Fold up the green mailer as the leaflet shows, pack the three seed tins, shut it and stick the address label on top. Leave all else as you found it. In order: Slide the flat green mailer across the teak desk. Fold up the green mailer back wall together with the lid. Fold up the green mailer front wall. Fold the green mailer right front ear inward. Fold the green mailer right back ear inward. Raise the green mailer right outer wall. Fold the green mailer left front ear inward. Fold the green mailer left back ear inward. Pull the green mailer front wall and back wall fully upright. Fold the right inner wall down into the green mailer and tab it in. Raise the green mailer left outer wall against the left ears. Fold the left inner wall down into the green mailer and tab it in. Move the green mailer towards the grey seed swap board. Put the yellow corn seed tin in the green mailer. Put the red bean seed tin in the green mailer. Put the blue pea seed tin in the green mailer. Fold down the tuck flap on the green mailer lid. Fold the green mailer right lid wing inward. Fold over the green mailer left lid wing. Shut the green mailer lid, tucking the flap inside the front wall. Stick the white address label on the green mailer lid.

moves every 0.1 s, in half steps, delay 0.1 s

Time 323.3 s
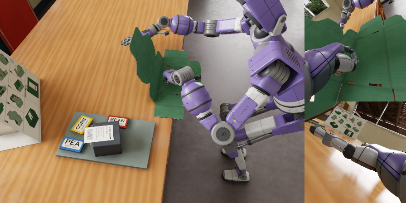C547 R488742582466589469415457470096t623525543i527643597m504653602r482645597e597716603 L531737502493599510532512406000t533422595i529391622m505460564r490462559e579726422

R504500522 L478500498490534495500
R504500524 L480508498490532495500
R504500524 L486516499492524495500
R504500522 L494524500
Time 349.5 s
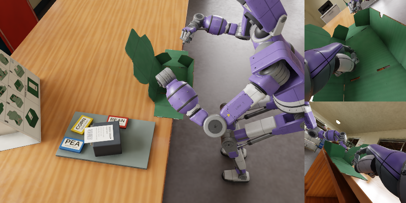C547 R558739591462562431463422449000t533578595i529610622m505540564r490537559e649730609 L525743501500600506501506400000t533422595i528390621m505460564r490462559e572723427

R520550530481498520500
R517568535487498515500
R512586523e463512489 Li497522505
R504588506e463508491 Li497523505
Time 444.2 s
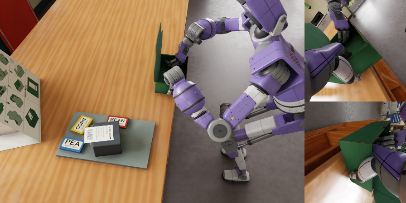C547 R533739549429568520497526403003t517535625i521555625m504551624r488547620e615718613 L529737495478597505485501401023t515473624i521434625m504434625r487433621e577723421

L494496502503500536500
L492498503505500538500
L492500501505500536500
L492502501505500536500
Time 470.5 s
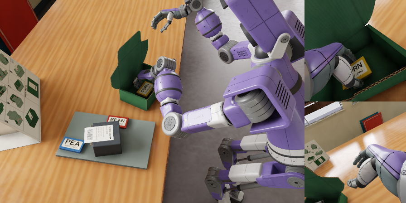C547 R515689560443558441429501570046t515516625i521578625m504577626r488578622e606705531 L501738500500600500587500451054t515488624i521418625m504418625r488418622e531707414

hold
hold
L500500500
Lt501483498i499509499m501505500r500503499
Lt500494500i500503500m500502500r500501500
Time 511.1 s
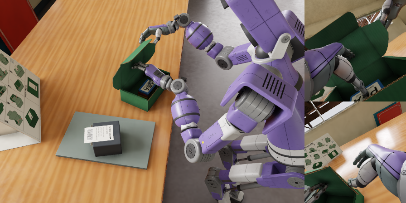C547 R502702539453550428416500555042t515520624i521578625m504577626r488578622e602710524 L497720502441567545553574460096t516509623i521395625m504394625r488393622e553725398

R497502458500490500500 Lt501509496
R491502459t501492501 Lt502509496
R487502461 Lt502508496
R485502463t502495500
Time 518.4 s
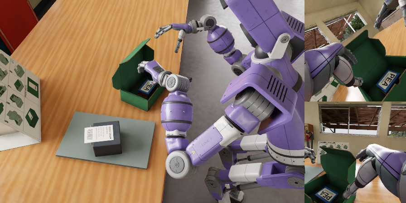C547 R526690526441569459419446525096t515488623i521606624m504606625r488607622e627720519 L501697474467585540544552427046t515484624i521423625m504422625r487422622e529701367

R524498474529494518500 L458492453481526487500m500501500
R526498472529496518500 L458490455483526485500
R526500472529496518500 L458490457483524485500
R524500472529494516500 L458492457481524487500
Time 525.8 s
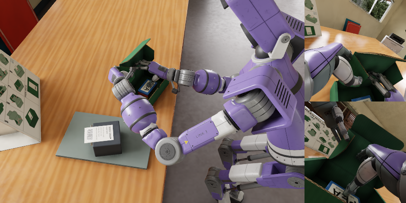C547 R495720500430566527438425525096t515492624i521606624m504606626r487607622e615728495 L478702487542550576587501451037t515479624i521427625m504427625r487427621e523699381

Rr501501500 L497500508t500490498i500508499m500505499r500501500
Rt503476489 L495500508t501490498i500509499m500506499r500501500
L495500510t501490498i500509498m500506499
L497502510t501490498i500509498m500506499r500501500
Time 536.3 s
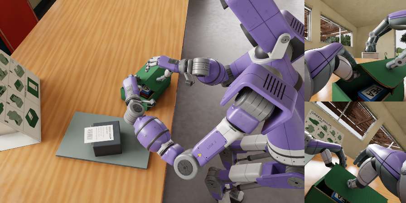C547 R508702483444580523426440530050t515515624i521579626m504580625r487580622e602721504 L492712483527553580549565441002t514464624i521448623m504445624r488445620e540716378

R485528509
R483526511e507498511
R479522516t500499500
R479520516
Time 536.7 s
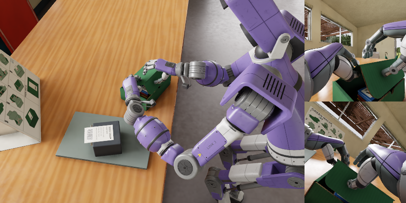C547 R505707484445580523426440530050t515515624i521579626m504580625r487580622e604721505 L492713483527553580549564441002t514464624i525449624m505445624r488444620e540716378

R487518509 L504504500500504502500
R496520502 L508506499501506508500t504465482i495514492m499509496
R502522500t499501501 L510508499501506510500
R504522500 L510510499501506508500
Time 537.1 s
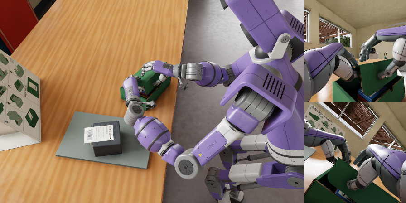C547 R504711485445580522426440530052t515513624i521579626m504580625r487580622e605722505 L493714482526553581544568441003t513464624i520448624m504444624r488444620e542717379

R504520500 L508512499501506508500t506465482i500514493m501511495
R504520500t499502500 L508514499499504508500
R504518500 L508516499499504508500
R504518500 L508514499499504508500
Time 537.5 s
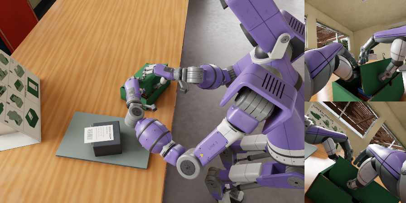C547 R505715485445580522426440530051t515513625i521579626m504580625r487580622e608723504 L494716482523553582538572442003t513464624i523448624m505444624r488444620e544718380

R508512501t499502500 L506510502498504504500
R514506503500500498500
R516502503 L504506502
R518502503500500498500e511500509
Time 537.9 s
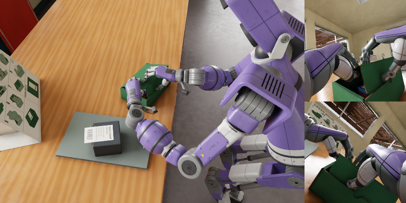C547 R508717485445581522425441530050t515515625i521579626m504580625r487580622e610724505 L494716482522553582536574443003t514464624i523448624m505444624r488444620e545719381

R518502503498500498500
R516502503498500496500t500499500
R510502501i500498500
Ri500496500
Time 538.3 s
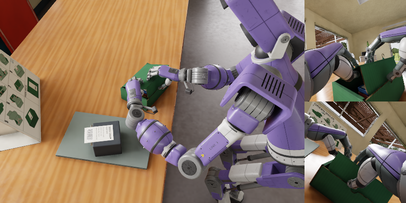C547 R511717485447582521424443531052t514515625i521582626m504581625r487580622e612724506 L494716482522553582536574443003t514464624i523448624m505444624r488444620e545719381

Rm499497500 Lt506465482i497515493r500504498
Ri500495500
Ri500494500 Lt504473488i495512494m500508496r500503499
Ri500495499 L500504502t500490497i495503499m500503499r500501500
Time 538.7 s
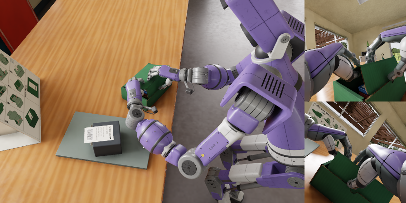C547 R511717485447582521424443531051t514514625i521581626m504580626r487580622e612724506 L495716482523553582536574443003t515464624i527449624m505444625r488444620e545719381

L500502504t499500500i499499500m500499500r501500500
Rm500498499 L498502504496502500500t500501500i502499500m500499500r500499500
L496500504t500501500i501498500m500498500r500498500
Rm501499500 L496498504498502500500t500501499i500497500m500497500r500497500
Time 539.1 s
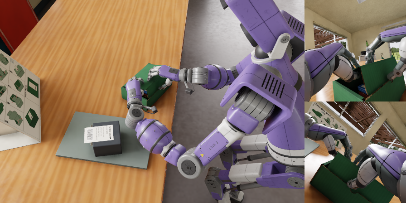C547 R511717485447582521424443531050t514514625i521579625m503578625r487580622e612724506 L495717482524554581535573441008t514468625i524446624m505442625r488442620e544718381

Rm501500500 Lt500504499i500493500m500494500r500494500
L498496502500502500500t500509499i499487501m500488500r500489501
L496496500t500511499i499487501r500488501
L491496491500502498500t501508500i498491501m499493501r500493501
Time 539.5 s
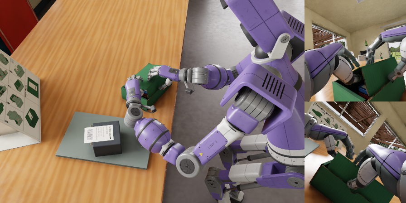C547 R511717485447582521424443531050t514514625i521579625m504579625r487580622e612724506 L494716483525554580534573440027t514476624i524436625m505433624r488433621e543718382

L484496479r500497501
Ri499497500m500501500 L478496470500500498500i498498501
L475496464500498496500t501498500i499499500
L473496460t501496500
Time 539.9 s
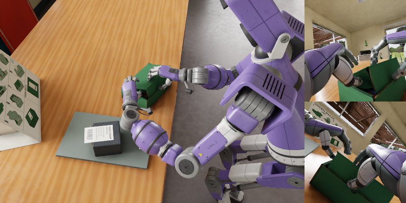C547 R511717485447582521424443531050t514514625i521579625m504579625r487580622e612724506 L490715478526554580535572440038t515482624i521429626m504429625r488428622e542717381

L470496456498500496500t500496500
Ri500497500 L462484455495498490500e478476474
L461470459495496482500e472468470
L457454459492494475500t500499500
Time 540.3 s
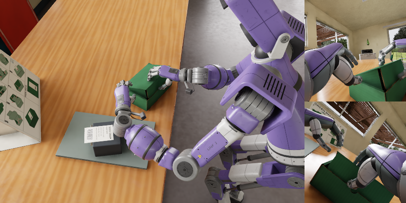C547 R511717485447582521424443531050t514514625i521579625m504580625r487580622e612724506 L483713468528554579540568439034t515478624i521429625m504429625r488428622e539714376

R502504500 L457446463492494471500
R504512500500504498500 L470464476494496480500
R506520498498506496500 L489488493497498492500
R506522498498504494500i500497500
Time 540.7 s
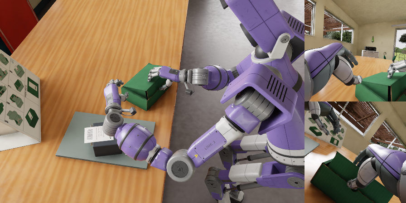C547 R512719485448583522424444533050t514514625i521579625m504580625r487580622e613725505 L476704462534553578553557438034t515478624i521429625m504429625r488428622e532706371

R506522498497502492500
R506524498497500492500
R504524498498500494500
R502522498498500496500
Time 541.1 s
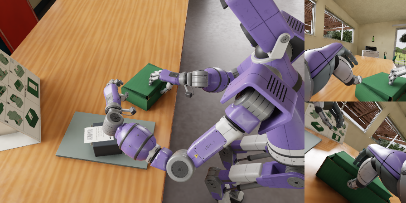C547 R513724484453586521422448534050t514514625i521579625m504580625r487580622e614725504 L476704462534553578553557438034t515478624i521429625m504429625r488428622e532706371

R502518498498500496500
R502516500
R500512500m499499500
R500506500e498498506
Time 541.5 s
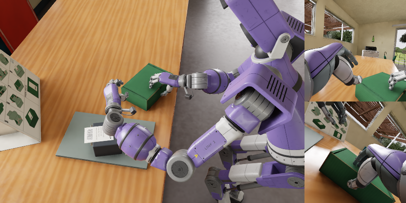C547 R514727484454586520421450535050t514514625i521578625m504580625r487580622e615726503 L476704462534553578553558438034t515478624i521429625m504429625r488428622e532706371

Rm499498501
Ri500499501
L500500500
Ri500501500
Rm500497500
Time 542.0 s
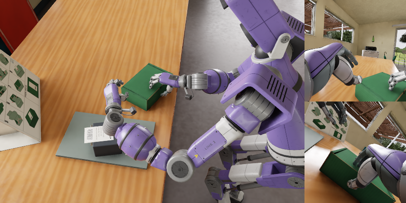C547 R514727484454586520421449534050t514514625i521579626m503580626r487580622e615725504 L476704462534553578553558438034t515478624i521429625m504429625r488428622e532706371

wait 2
R500494502
R500484500m501497499
R504470496i500501500
R511458491m500501500
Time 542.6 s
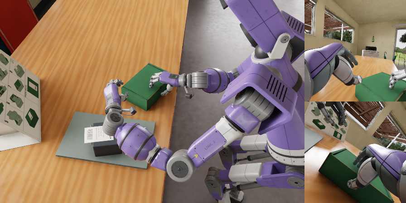C547 R514724483454587520421450535049t514514625i521579626m504577625r487580622e614725504 L476704462534553578553558438034t515478624i521429625m504429625r488428622e532706371

R527442484
R534436479m500502500e479498490
R523458484
R508486493
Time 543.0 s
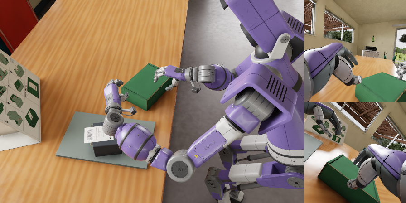C547 R519713480454586520421450535050t514514625i521579626m504579625r487580622e611725502 L476704462534553578553558438034t515478624i521429625m504429625r488428622e532706371

hold
R500500500
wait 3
R500498500
hold
hold
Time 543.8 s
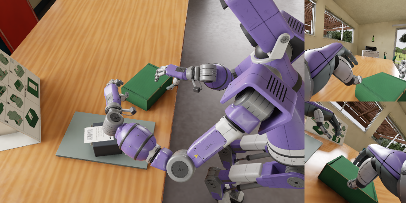C547 R520712480454587520421450535050t514514625i521579626m504580625r487580622e610725501 L476704462534553578553558438034t515478624i521429625m504429625r488428622e532706371

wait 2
B498502499
B496505497
B494508496
B493510495
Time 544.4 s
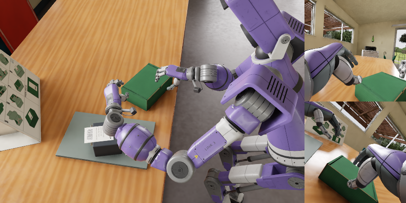C547 R521712478454587520421450535050t514514625i521579626m504580625r487580622e611725499 L477704461534553578553558437034t515478624i521429625m504429625r488428622e532706369

B491513493
B489515491
B488517491
R500500498 B487519490
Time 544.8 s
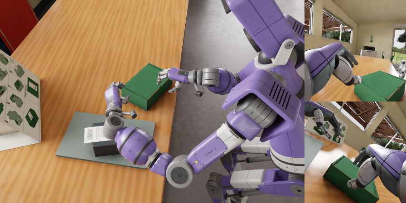C547 R522712474455587521422450537050t514514625i521579626m504580625r487580622e613725494 L478704457536553577551558436034t515478624i521429625m504429625r488428622e531706365

B485522488
B483524487
B481526486
B480528485
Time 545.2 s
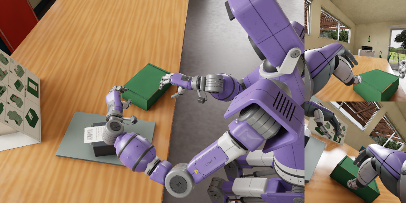C547 R526712464456587523423450540050t514514625i521579626m504580625r487580622e617725479 L481704450539553575549558434034t515478624i521429625m504429625r488428622e530706355

B479529484
B478532483
B477533482
B476535481
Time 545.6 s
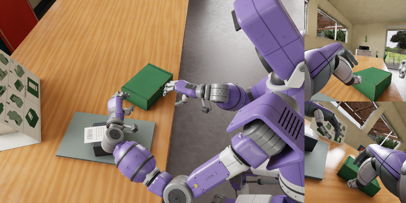C547 R529712452457587525426450544050t514514625i521579626m504580625r487580622e622725463 L484704441543553573545558432034t515478624i521429625m504429625r488428622e528706343

B475536480
B474537480
B474537480
B473538479
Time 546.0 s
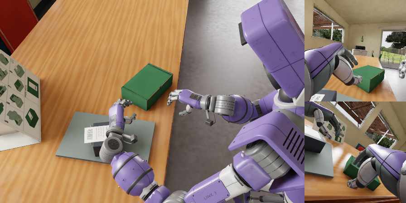C547 R533712439458587528428450549050t514514625i521579626m504580625r487580622e625725443 L487704429548553570541558429034t515478624i521429625m504429625r488428622e525706330

B473539479
B472540478
B472540479
B472540479
